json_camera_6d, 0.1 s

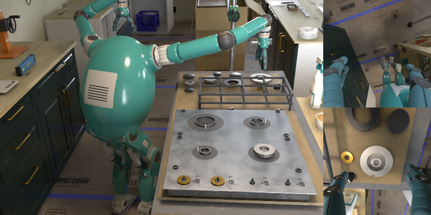R 560 -253 2079, 5 89 45, 1 -45 89, 126, tips 0 -75 145, 12 74 147, -12 74 146. L -245 -513 2439, 5 89 46, 90 17 -41, 126, tips 0 75 145, 12 -74 147, -12 -74 147. Base. Camera 868, -5 -89 -45
{"right": {"position": [0.560, -0.253, 2.079], "rotation": [-0.999, 0.044, 0.031, 0.008, -0.454, 0.891], "gripper": 0.126, "thumb": [0.000, -0.075, 0.145], "index": [0.012, 0.074, 0.147], "middle": [-0.012, 0.074, 0.146]}, "left": {"position": [-0.245, -0.513, 2.439], "rotation": [0.444, -0.427, 0.788, 0.895, 0.166, -0.414], "gripper": 0.126, "thumb": [0.000, 0.075, 0.145], "index": [0.012, -0.074, 0.147], "middle": [-0.012, -0.074, 0.147]}, "base": [0.000, 0.000, 0.000]}

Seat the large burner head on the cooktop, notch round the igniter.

{"right": {"position": [0.562, -0.224, 2.092], "rotation": [-0.999, 0.040, 0.038, 0.016, -0.455, 0.890], "gripper": 0.126, "thumb": [0.000, -0.075, 0.145], "index": [0.012, 0.074, 0.147], "middle": [-0.012, 0.074, 0.147]}, "left": {"position": [-0.245, -0.513, 2.439], "rotation": [0.444, -0.427, 0.788, 0.895, 0.167, -0.414], "gripper": 0.126, "thumb": [0.000, 0.075, 0.145], "index": [0.012, -0.074, 0.147], "middle": [-0.012, -0.074, 0.147]}, "base": [0.000, 0.000, 0.000]}
